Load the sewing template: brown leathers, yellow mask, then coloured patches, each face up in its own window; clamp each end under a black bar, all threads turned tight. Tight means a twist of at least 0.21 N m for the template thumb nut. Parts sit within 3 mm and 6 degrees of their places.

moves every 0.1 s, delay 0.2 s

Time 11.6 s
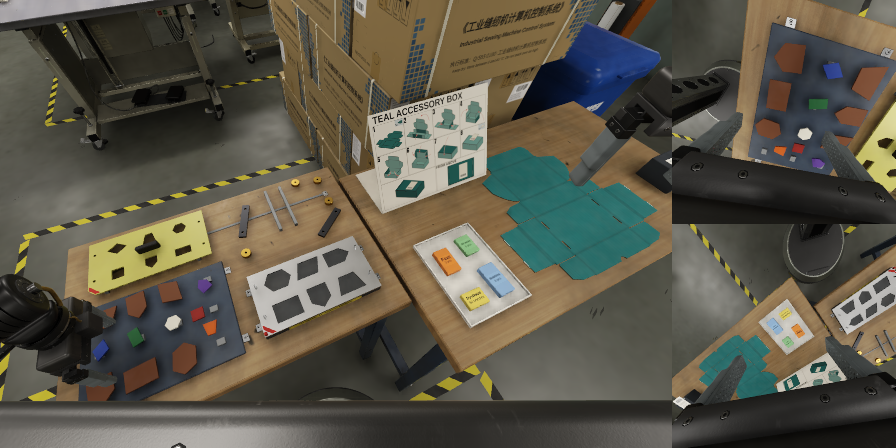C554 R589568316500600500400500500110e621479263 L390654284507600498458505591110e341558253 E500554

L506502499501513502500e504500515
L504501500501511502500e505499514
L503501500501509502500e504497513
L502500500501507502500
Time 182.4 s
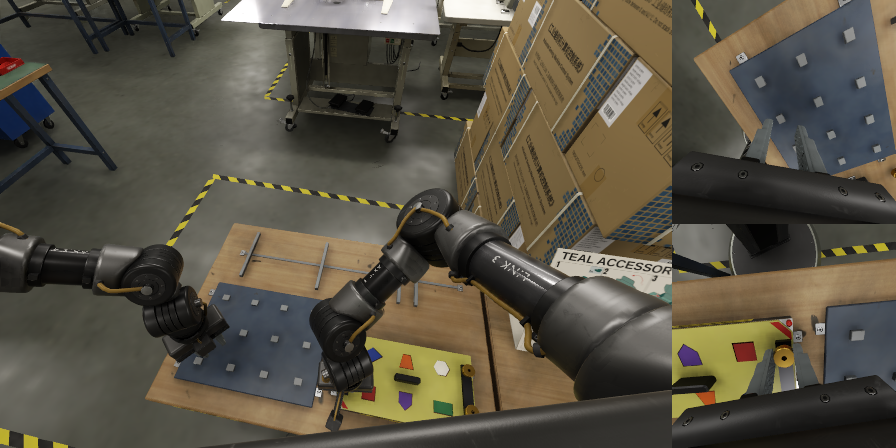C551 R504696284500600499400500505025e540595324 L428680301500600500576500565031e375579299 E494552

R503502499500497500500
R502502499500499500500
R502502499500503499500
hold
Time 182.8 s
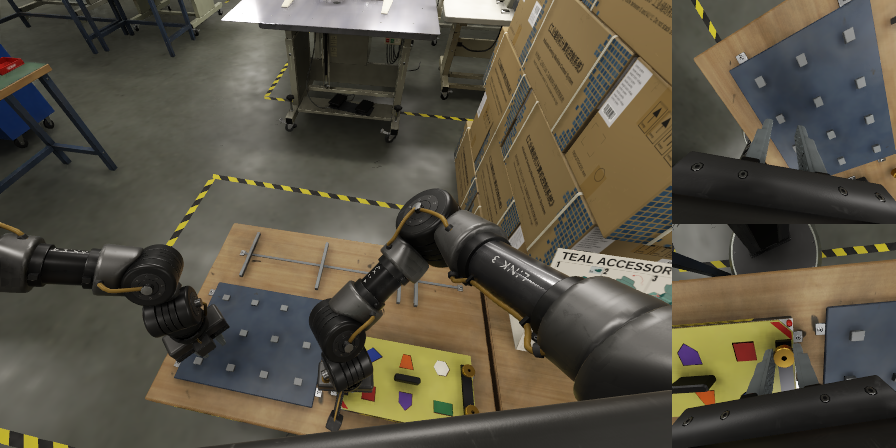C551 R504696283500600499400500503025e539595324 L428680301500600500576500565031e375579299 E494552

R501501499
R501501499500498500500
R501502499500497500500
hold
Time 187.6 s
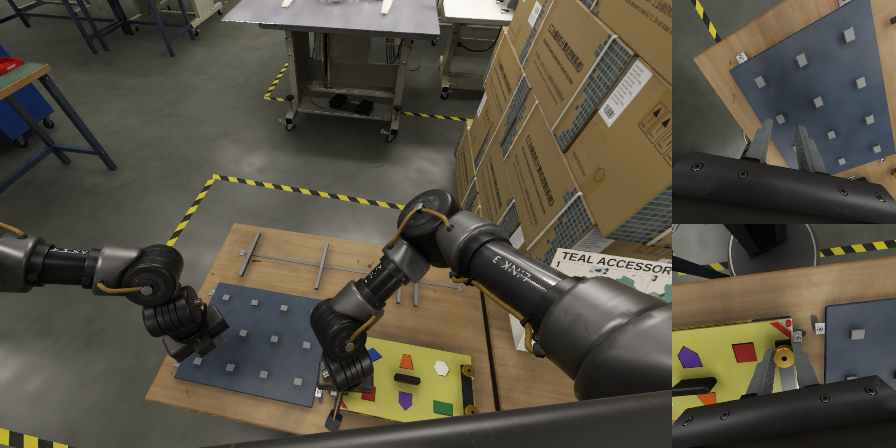C551 R504696283500600499400500506025e540596324 L428680301500600500576500565031e375579299 E494552

R501500500499561499500
R502500500499562499500
R502500500500561499500
R502500500500561499500
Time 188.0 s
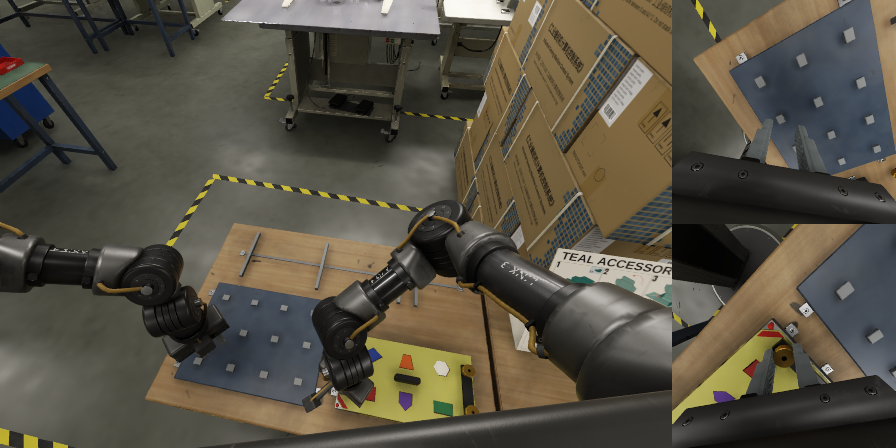C551 R503696283499600499429500571025e545601322 L428680301500600500576500565031e375579299 E494552

R502500499499561499500e507510494
R502500499499561499500e502503498
R502500499499561499500e500501499
R502500498499561499500e500500500
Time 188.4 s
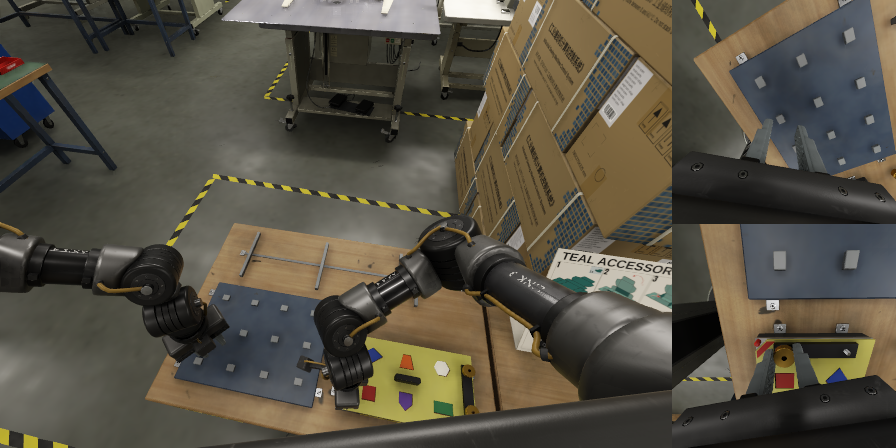C551 R503696284499600499507501600025e550606319 L428680301500600500576500565031e375579299 E494552

R502500498499561499500e501501499
R502500498499562499500e499500500
R502500498499562499500e500501499
R501500498499561499500e499500500
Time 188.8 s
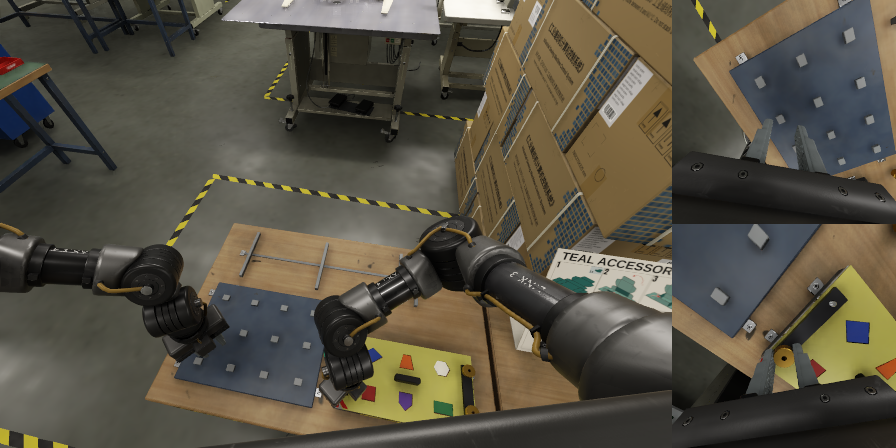C551 R504696284499600500579501562025e550607319 L428680301500600500576500565031e375579299 E494552

R501500498499562499500e500501499
R501500498499562499500e499500500
R501500498499562499500e500501500
R500500498499561499500e499500500
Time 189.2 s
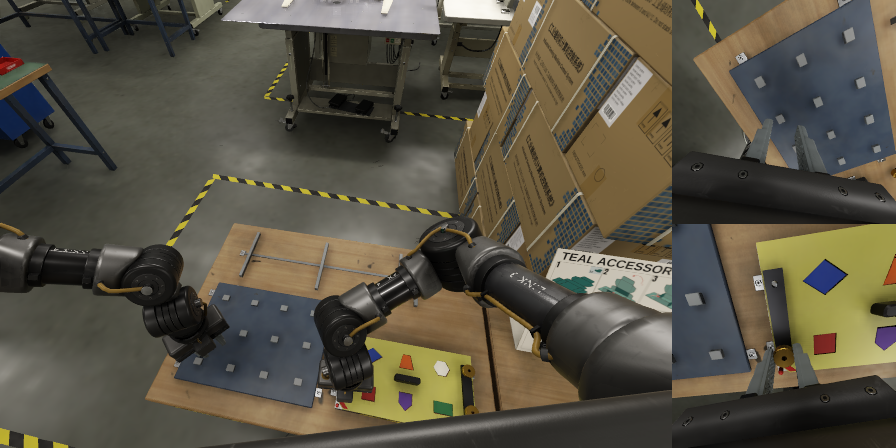C551 R504696284499600500598501482025e550607319 L428680301500600500576500565031e375579299 E494552

R500500498499561499500e500501499
R500501498499562500500e499499500
R500501498499561500500e501501500
R500501498499561500500e500500500
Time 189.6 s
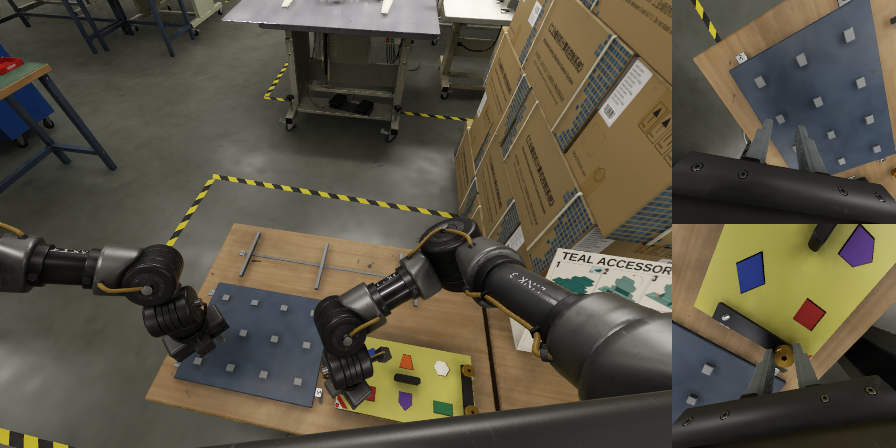C551 R504696284500600500551500414025e550607319 L428680301500600500576500565031e375579299 E494552

R500501499499562499500e501502499
R500501499499562499500e500500500
R500501499499557500515
R500501499499538500500
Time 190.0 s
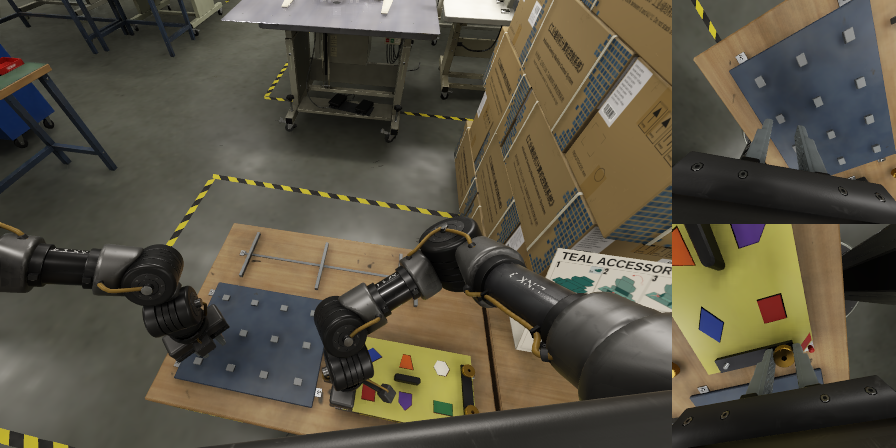C551 R504696284500600500469500405025e550607319 L428680301500600500576500565031e375579299 E494552

hold
hold
hold
hold
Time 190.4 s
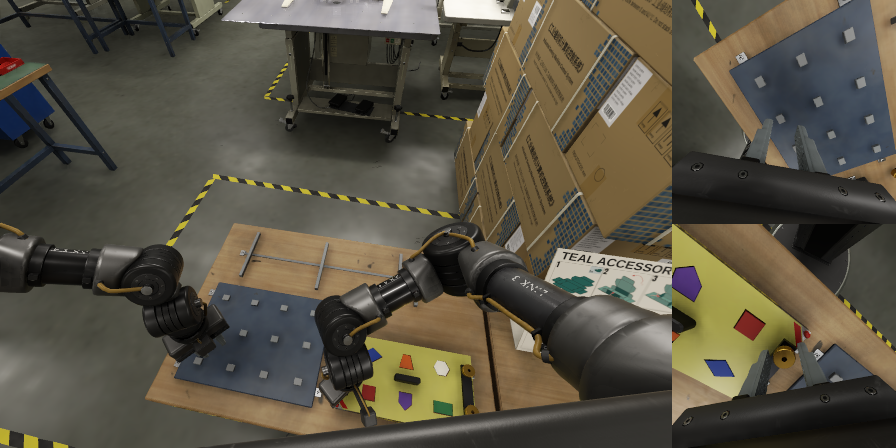C551 R504696283500600499424499435040e551609318 L428680301500600500576500565031e375579299 E494552

R499491501501498500500e495491506
R500483503501494500500e489479513
R502480513500480500500e492468520
R506483525500465500500e501467521
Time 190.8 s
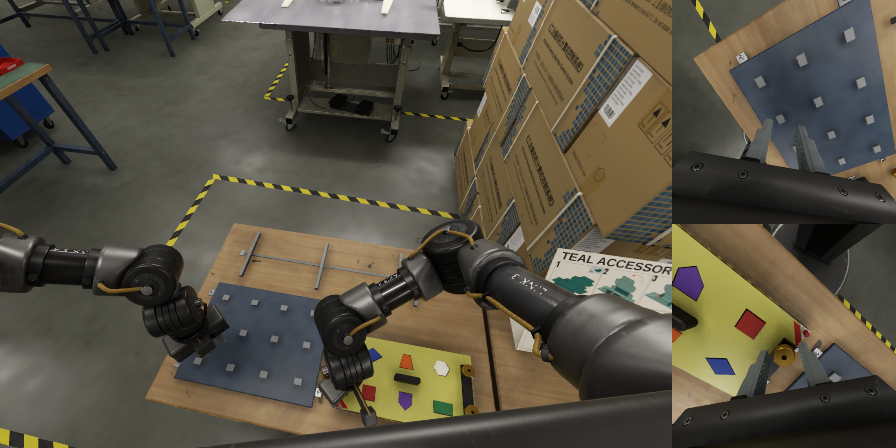C551 R504694284500600499425499434040e551608319 L428680301500600500576500565031e375579299 E494552

R508489538500454500500e513471519
R509497544500449500500e520477515
R510502547500447500500e519479513
R510505548500445500500e515478512
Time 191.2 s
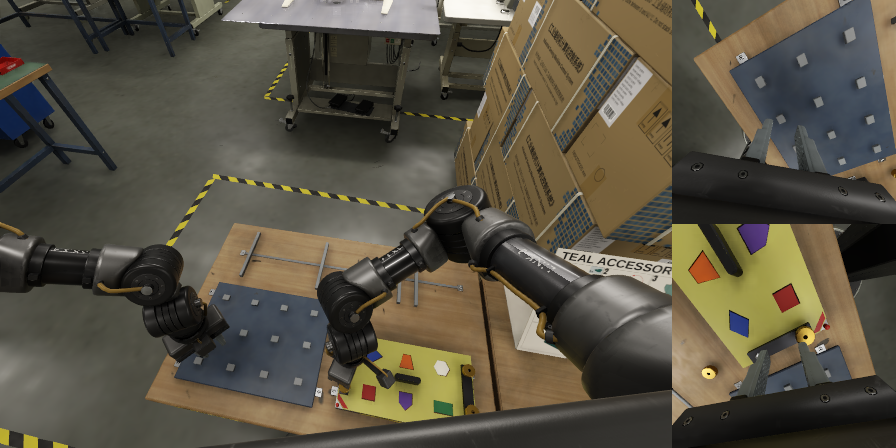C551 R506688295500600499466500406040e551596326 L428680301500600500576500565031e375579299 E494552

R509505547500446501500e510477511
R509505548500446501500e506477509
R509506547500446500500e503481507
R509506548501446500500e504489504
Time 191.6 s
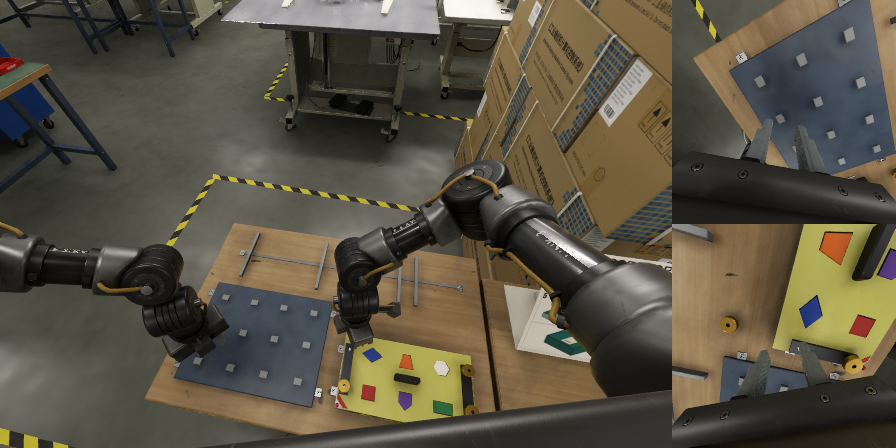C551 R509690314500600499539499408040e557587331 L428680301500600500576500565031e375579299 E494552

R508507542501450501500e507499501
R507509534501456501500e507506498
R505513520500471500500e504514495
R502516507500486500500
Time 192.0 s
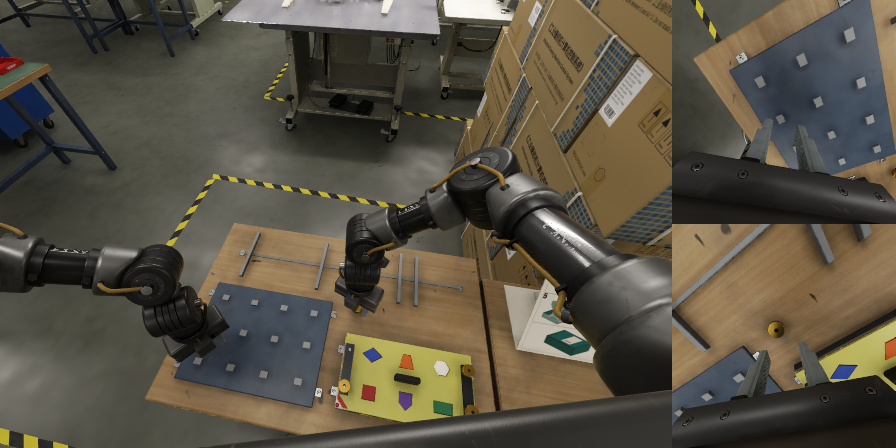C551 R513693332500600500590500456040e558582333 L428680301500600500576500565031e375579299 E494552

R500512500501495500500
hold
hold
hold
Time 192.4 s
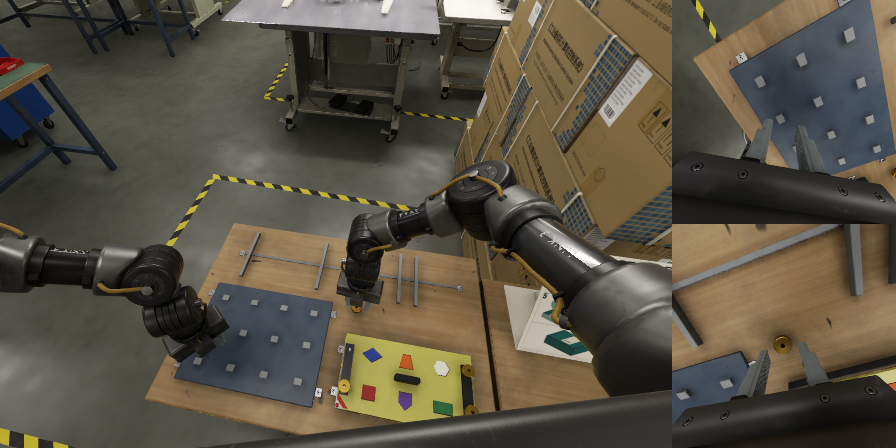C551 R513698335500600500597500474040e559587331 L428680301500600500576500565031e375579299 E494552

hold
R501508500
R500515501
R500519500
R500517501
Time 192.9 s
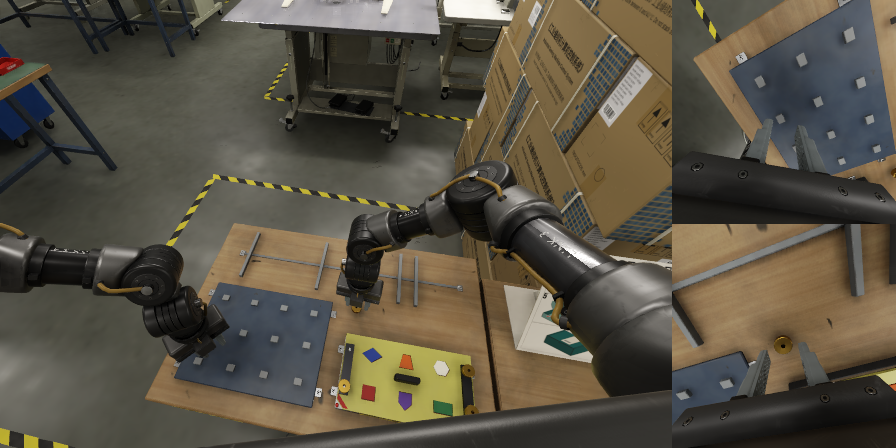C551 R514699335500600500597500474040e559588331 L428680301500600500576500565031e375579299 E494552

R501511500
hold
hold
R499500500500500500478
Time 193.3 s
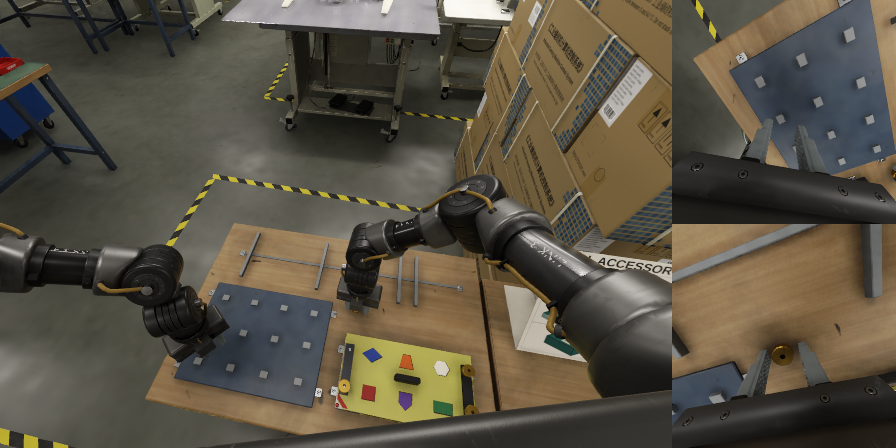C551 R514706335500600500597500474040e557592329 L428680301500600500576500565031e375579299 E494552

hold
hold
hold
hold
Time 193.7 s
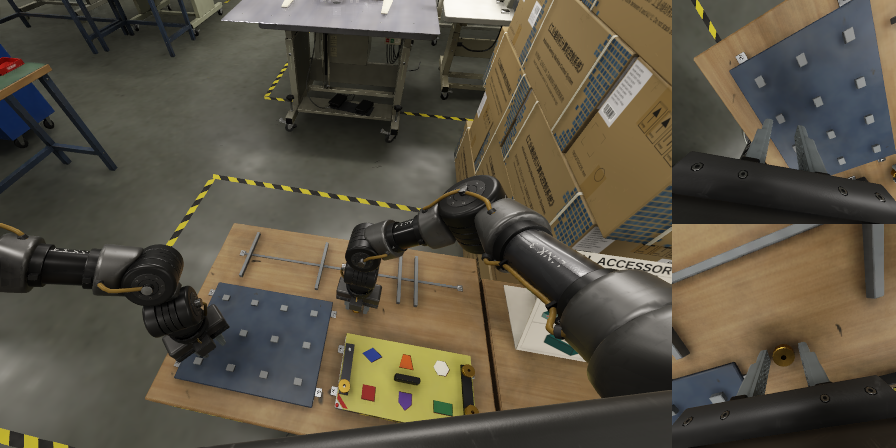C551 R513706336500600500597500474040e557592329 L428680301500600500576500565031e375579299 E494552

hold
hold
hold
hold
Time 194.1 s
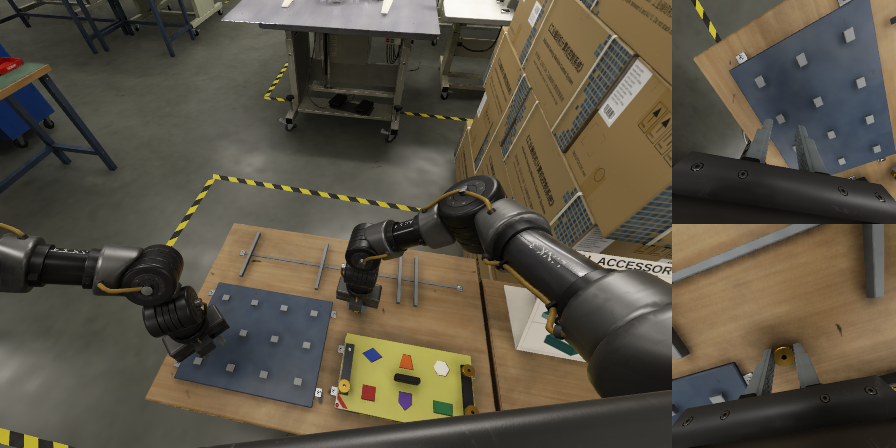C551 R513706335500600500597500474027e556592329 L428680301500600500576500565031e375579299 E494552

hold
R501493499500498500500
R500486499500494500500
R500484498500482500500e504487506
R499487494499469500500e501489505
R499490489499458500500e500491504
R498491486500453500500e501493503
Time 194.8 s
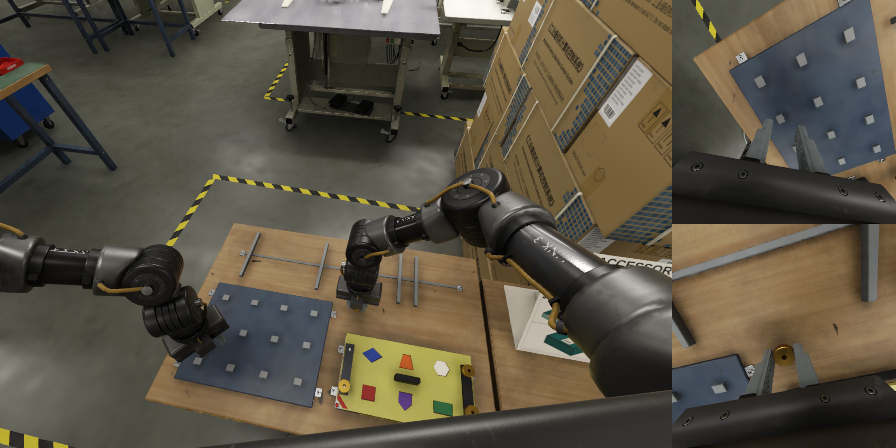C551 R513702335500600500599500485027e557589330 L428680301500600500576500565031e375579299 E494552

R498493483500450500500e502498501
R498493483500451500500e501498501
R497493483500451500500e501499500
R497493483500450500500e499496501
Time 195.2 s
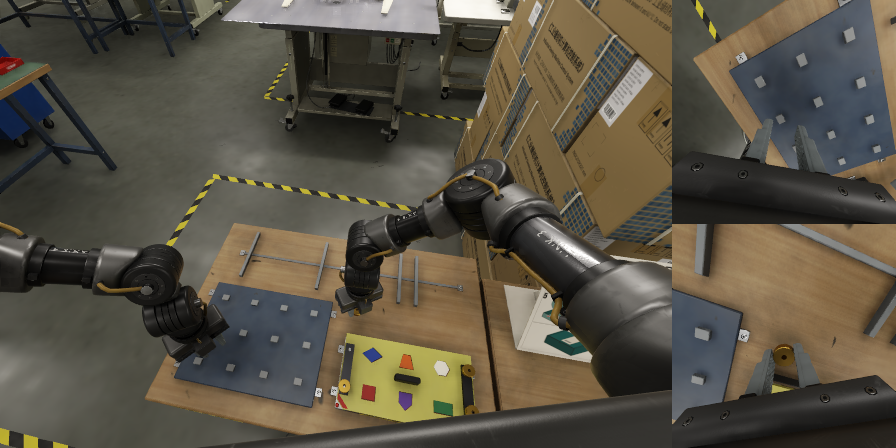C551 R513698330500600500589500546027e558586331 L428680301500600500576500565031e375579299 E494552

R497493483499451500500e499497501
R497493483499450500500e497497501
R497493482500450500500e498498501
R498493482500451501500e496497501
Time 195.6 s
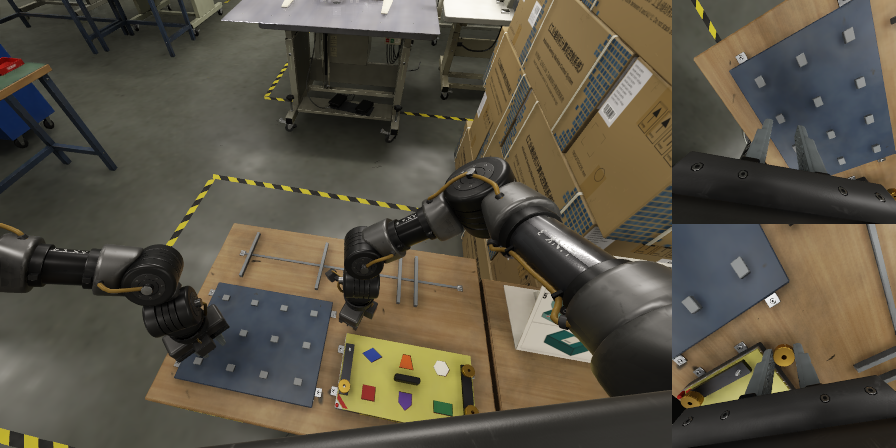C551 R512695323500600500540500592027e557585332 L428680301500600500576500565031e375579299 E494552

R498494482500451500500e498499500
R497493483499450500500e494496501
R497494483499450500500e495499500
R497495484500451500500e494499500
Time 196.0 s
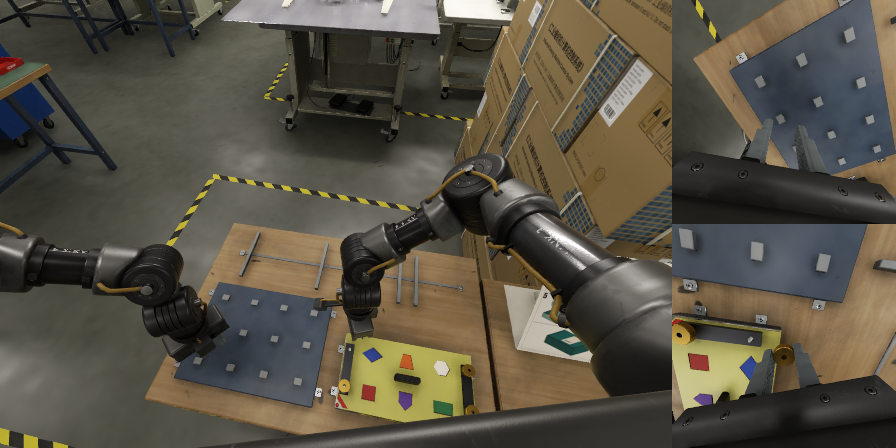C551 R511692316500600500472500596027e556584332 L428680301500600500576500565031e375579299 E494552

R498497486500456500500
R499500490500461500500
R500505495500472500500
R500508498500483500500
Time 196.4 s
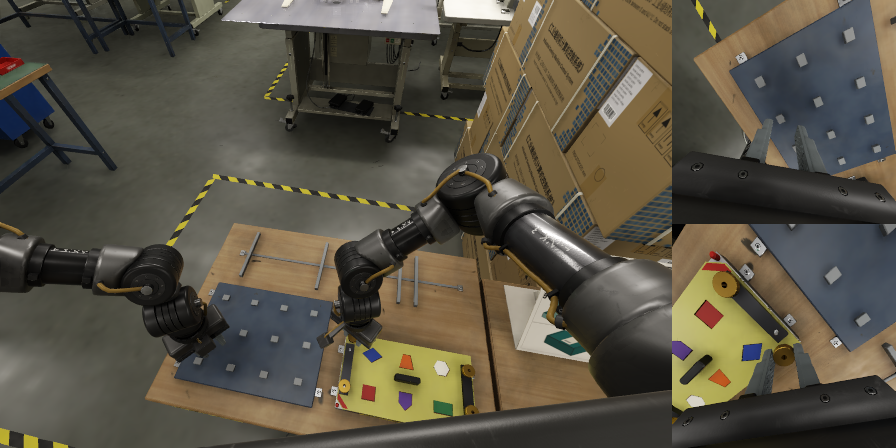C551 R510690310500600500418500558027e554584332 L428680301500600500576500565031e375579299 E494552

R500507500
R500503500500498500500
R500500500
hold
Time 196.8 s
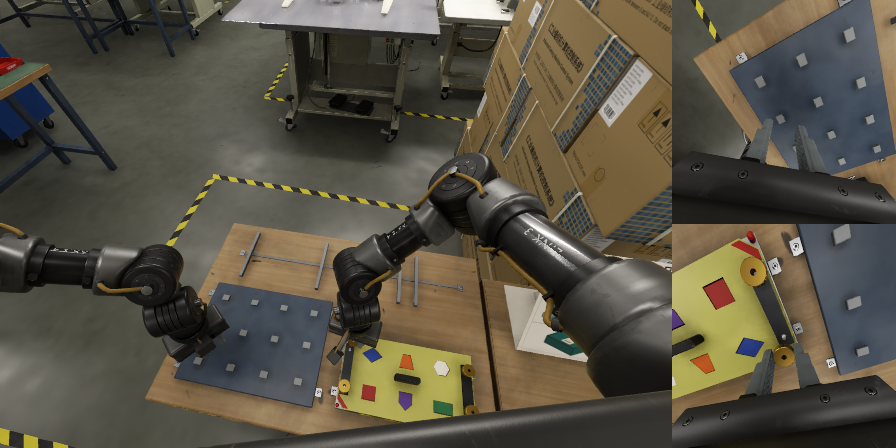C551 R509693308500600500405500533027e551584332 L428680301500600500576500565031e375579299 E494552

hold
R497500495
R495500491
R495502489
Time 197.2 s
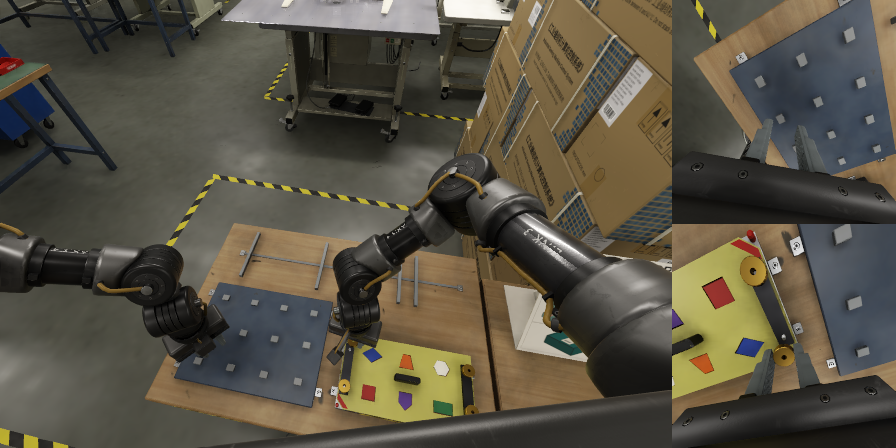C551 R509693308500600500405500532027e551584332 L428680301500600500576500565031e375579299 E494552

R496504492
R498506495
R500506498
R500504500
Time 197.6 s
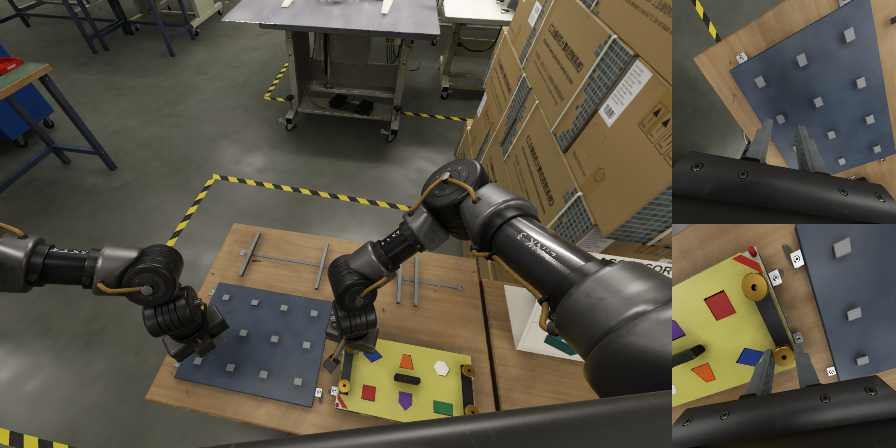C551 R507694305500600500405500533027e549586331 L428680301500600500576500565031e375579299 E494552

hold
hold
R501500500500523500500
R501500500500546500500
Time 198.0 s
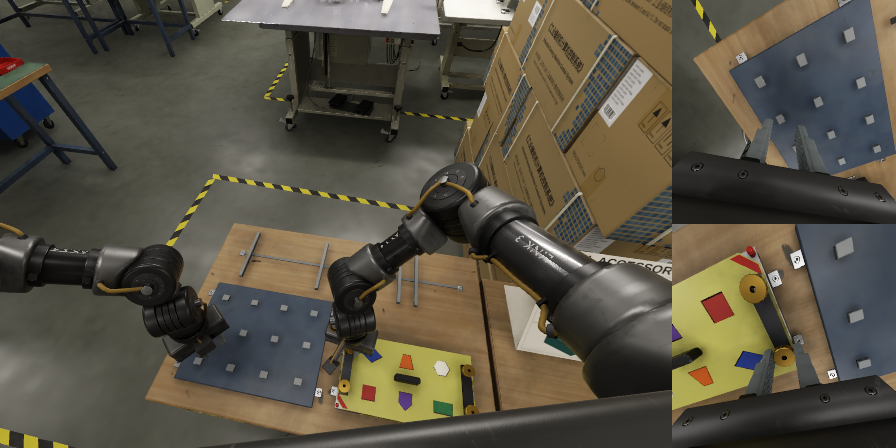C551 R507695305500600500405500532027e548587330 L428680301500600500576500565031e375579299 E494552

R501500500500559500500
R501500500500561500500
R501500500500560500500
R501500499500560500500
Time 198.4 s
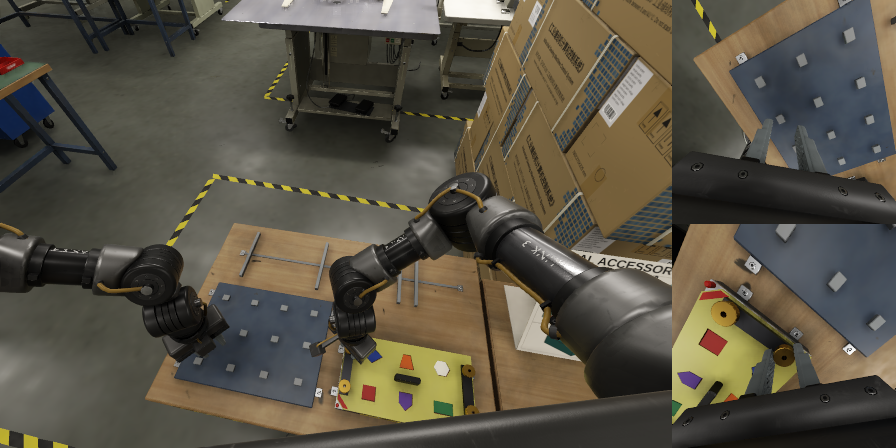C551 R507695304500600500441500581027e552591329 L428680301500600500576500565031e375579299 E494552

R501500499500561500500
R501500499500561500500
R501501498500561500500
R501501498499560500500
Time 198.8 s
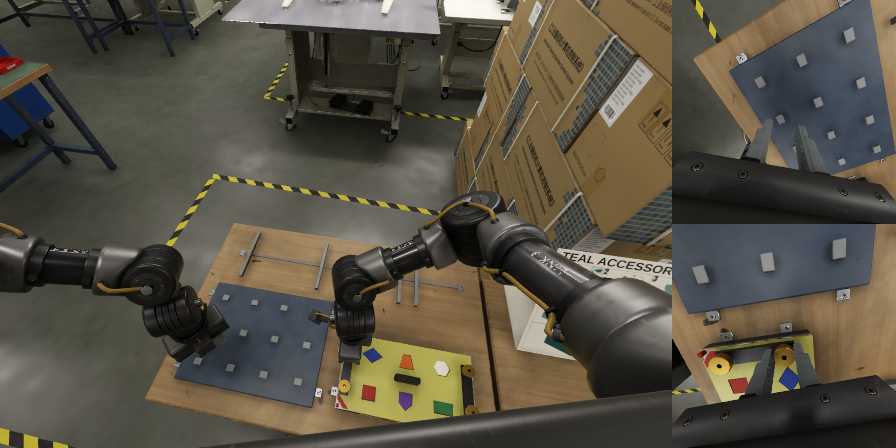C551 R507695305500600500521500598027e558598326 L428680301500600500576500565031e375579299 E494552

R501501498499560500500e507513492
R501501498499561500500e503507496
R501501498499560500500e501504497
R501501498499561500500e500501499
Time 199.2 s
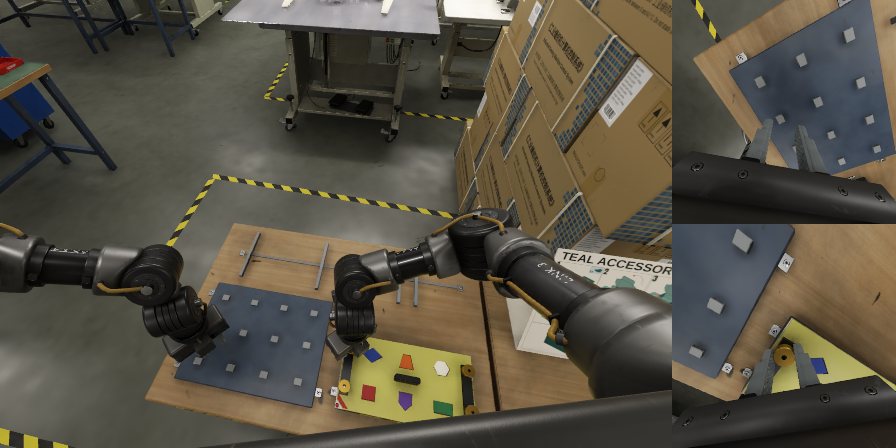C551 R507695305500600500587500550027e561604322 L428680301500600500576500565031e375579299 E494552

R500501498499560500500e500502498
R500501498499560500500e498500500
R500501498500560500500e500503498
R500501498500560500500e499500500
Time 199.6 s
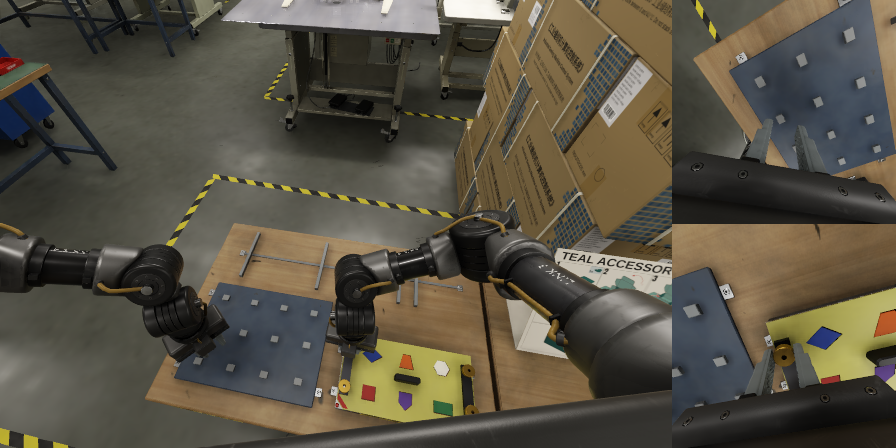C551 R507695305500600500595500468027e562604322 L428680301500600500576500565031e375579299 E494552

R500501498499561500500e500502499
R499501498499561500500e498499501
R499501498499561500500e500502498
R499501498500560500500e499500500
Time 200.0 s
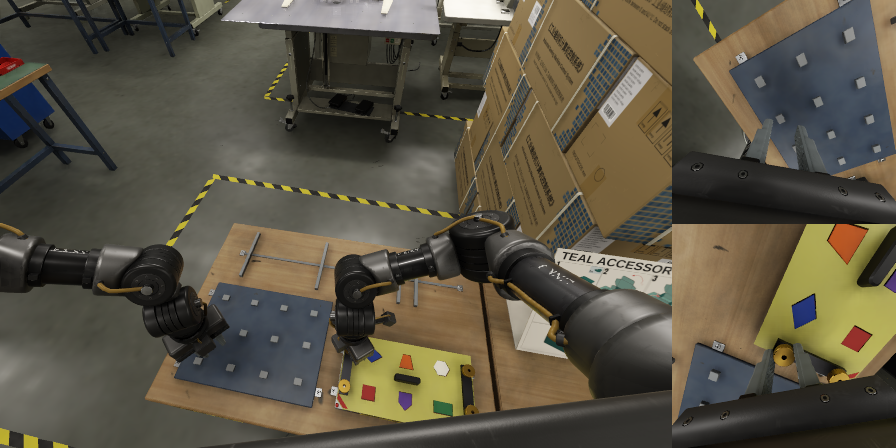C551 R508695305500600500539500408027e562604322 L428680301500600500576500565031e375579299 E494552

R499501498500561500500e500500500
R499501499499560500500e500500500
R499501499499560500500
R499501499500556500513e505510493
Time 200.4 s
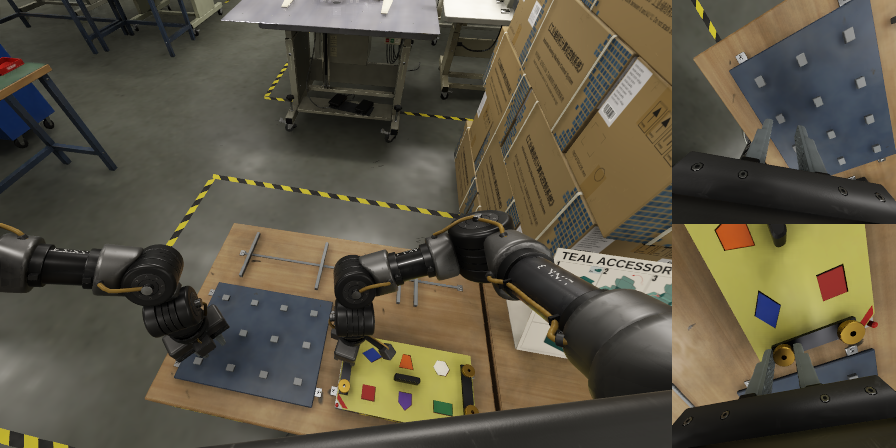C551 R507696305500600500458500409027e561605322 L428680301500600500576500565031e375579299 E494552

R499501499500538501500
hold
hold
R500500500500500500500
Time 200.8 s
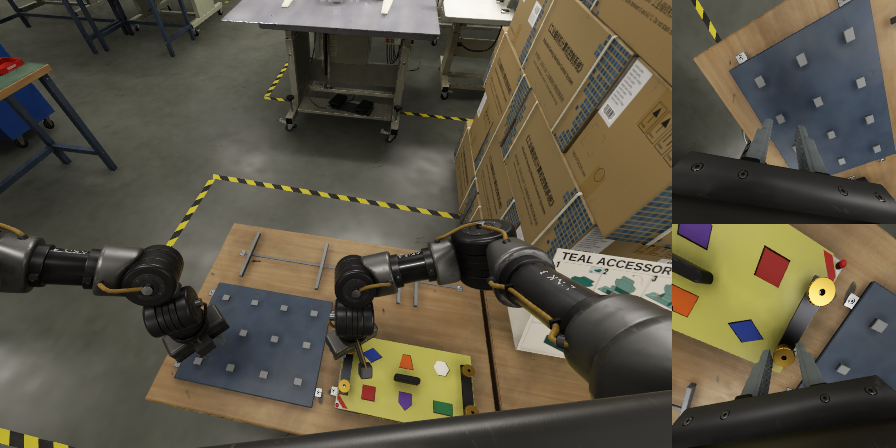C551 R507696305500600500412500453039e563607320 L428680301500600500576500565031e375579299 E494552

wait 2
R500491500500497500500e496490508
R501484500500492500500e495480514
R507482499500477500500e496469520
R515486497500461500500e502469518 L501500500500499500500
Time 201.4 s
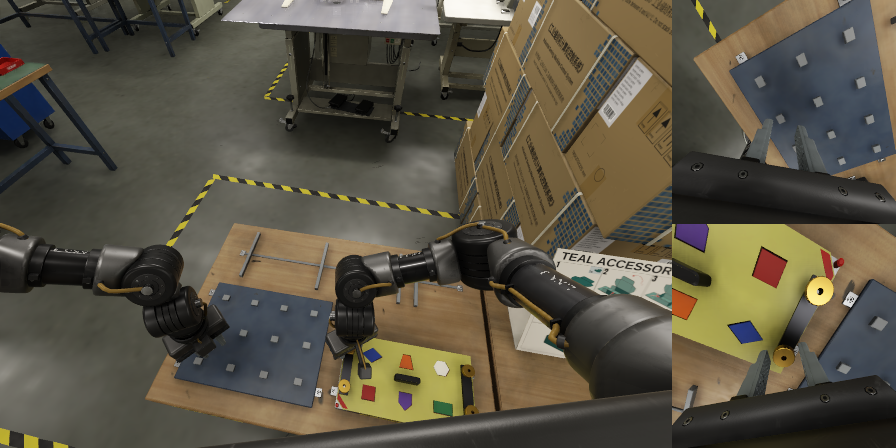C551 R507695304500600500412500452040e563607321 L428680301500600500576500565031e375579299 E494552

R524490496500449500500e511475514 L507501498500495500500
R530493494500443500500e519482509 L516501496500490500500
R533497494500441500500e522486506 L530503493500482500500
R533499494500441500500e523488504 L542504492500474500503
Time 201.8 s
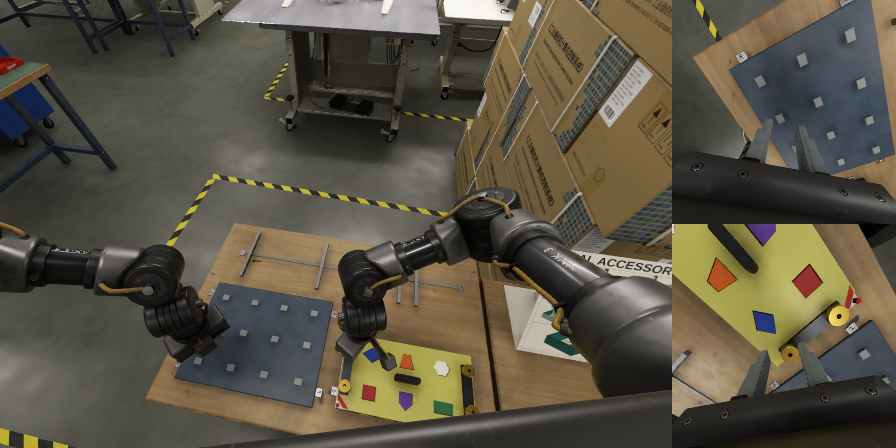C551 R513689304500600500444500417040e564595328 L429680301500600500574500567031e376579300 E494552

R534500494500441500500e524488503 L551505489500468500500
R533500494500441500500e524489502 L556505487500464500500
R533500494500440500500e526492499 L559506486500461500500
R532500493500440500500e532499494 L559506486500461500500e565519516
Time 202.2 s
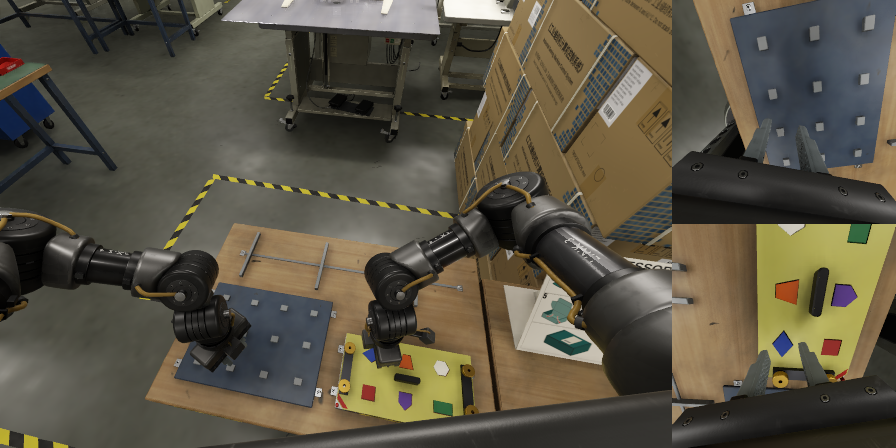C551 R526688301500600500522500402040e573590329 L443682298500600500549500587034e389586306 E494552

R533500494500440500500e536501491 L560506486500461500500e570510516
R532500494500441500500e539503488 L559506487500461500503e570506512
R533500494500441500500e537500488 L559505487500461500500e569504506
R532500494500440500500e540501484 L559506487500460500505e567505500
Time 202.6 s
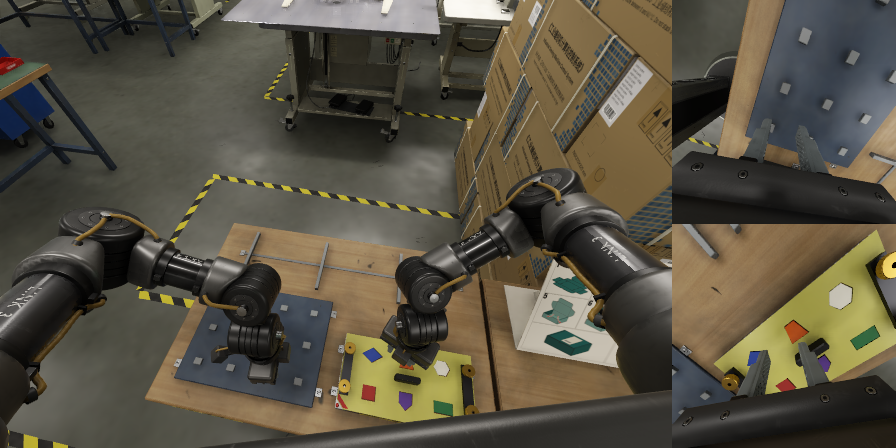C551 R539688299500600500587500450040e585588328 L467684292500600500498500600034e414593313 E494552

R532500494500440500500e539499483 L558506486500461500500e561510493
R532500494500440500500e538497482 L555507487500463500500e553515486
R532500493500440500500e539498479 L542512490500469500500e537518484
R532500494500441500500 L526518494500477500500e521517485
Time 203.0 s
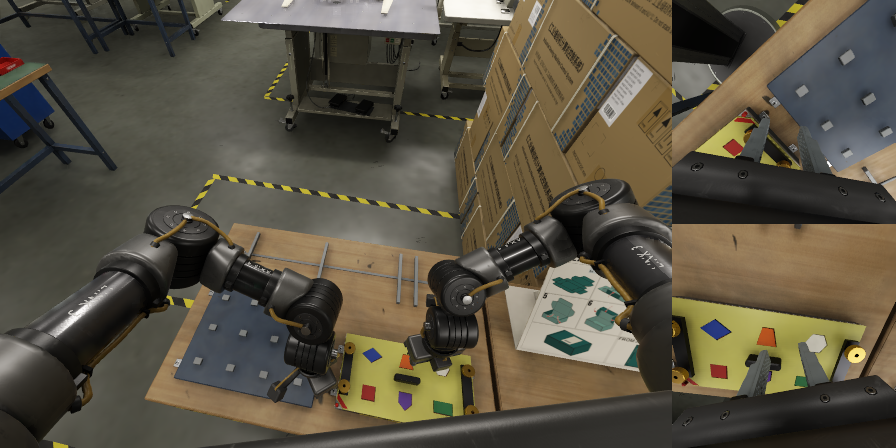C551 R552688297500600500595500530040e601588322 L491687287500600500447500585039e441595314 E494552

R532500494500441500500 L512520497500488499500
R530500495500441500500 L503516499
R530500494500440500500 L499510500
R529501494500442501500
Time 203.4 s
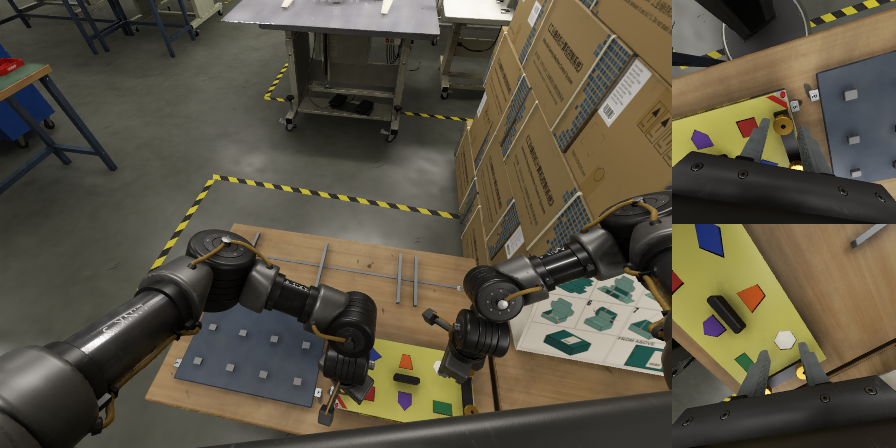C551 R564688294500600500543500590040e615586314 L503693284499600500422500562039e452602308 E494552

R523507495500450501500e525499476
R516514497500460500500
R507518499500477500500
R502517500500490500500
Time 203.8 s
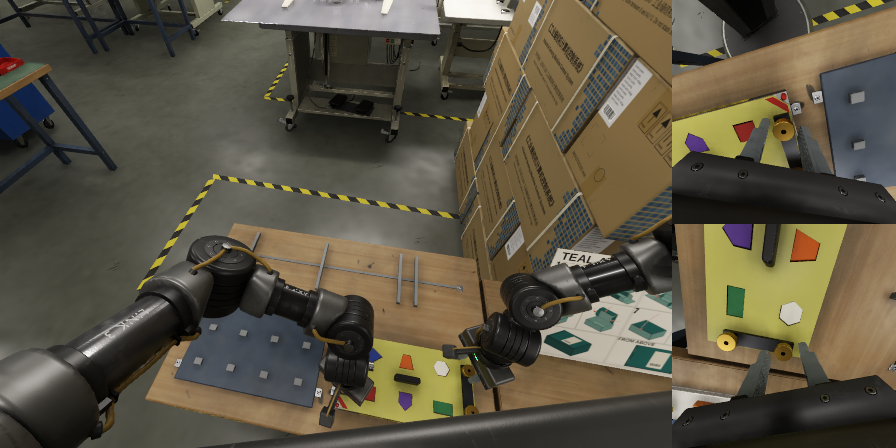C551 R576689292500600500467500594040e627583305 L504696284500600500422500562039e452604307 E494552

R499511501
hold
R500500500
hold
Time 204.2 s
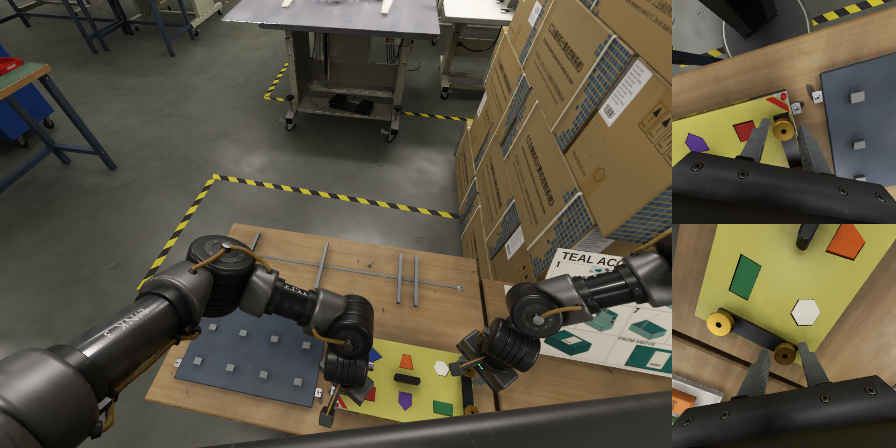C551 R578696292500600500448500585040e628586303 L504695284500600500422500562039e452604307 E494552

hold
L499500499
R499499500500500500474 L499500498500499500474
hold
